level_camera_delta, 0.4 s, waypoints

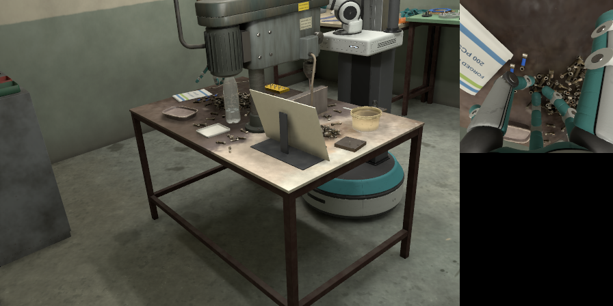R -121 634 2298, 0 100 0, 32 0 -95, 21, tips 0 -19 146, 113 -37 129, 11 15 147, -11 15 147, -111 -36 131. Base. Camera 728, -4 42 91, 100 9 0

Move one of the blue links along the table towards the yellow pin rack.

R499501499500500500499t500500501i500500500m500500501r500500501l499500498 B549489504
